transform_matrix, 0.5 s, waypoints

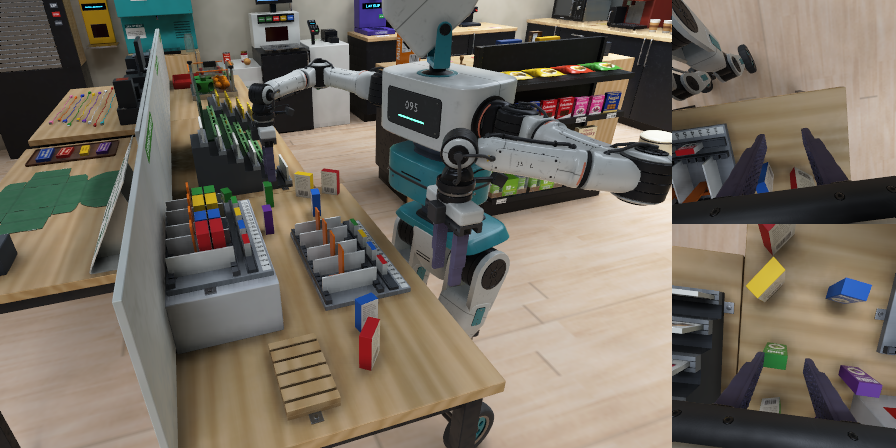R 369 -426 120, -1 1 -100, 27 96 1, 60. L 328 341 163, 1 0 -100, 24 97 1, 54. Base. Camera 912 887 706, -45 -75 -49, -85 53 -3
right matrix: -0.963 0.270 -0.005 0.369 0.270 0.963 0.010 -0.426 0.008 0.008 -1.000 0.120; gripper: 0.060
left matrix: -0.972 0.237 0.008 0.328 0.237 0.972 0.004 0.341 -0.006 0.006 -1.000 0.163; gripper: 0.054
base: 0.000 0.000 0.000

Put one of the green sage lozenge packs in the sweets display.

right matrix: -0.964 0.268 -0.002 0.375 0.268 0.964 0.000 -0.445 0.002 0.000 -1.000 0.105
left matrix: -0.971 0.237 0.007 0.328 0.237 0.971 0.004 0.341 -0.006 0.006 -1.000 0.162
